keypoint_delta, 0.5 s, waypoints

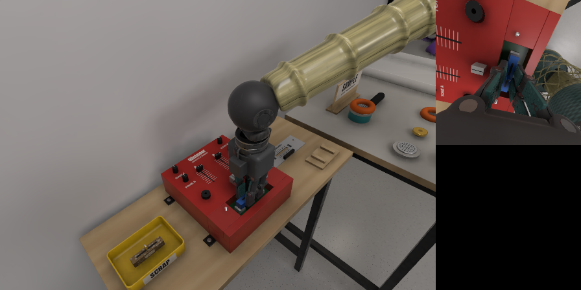R 45 483 390, 0 100 1, 68 1 -73, 15. Camera 564, -4 65 76, 100 6 0

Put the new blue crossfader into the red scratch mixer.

R500513500505501495496501505
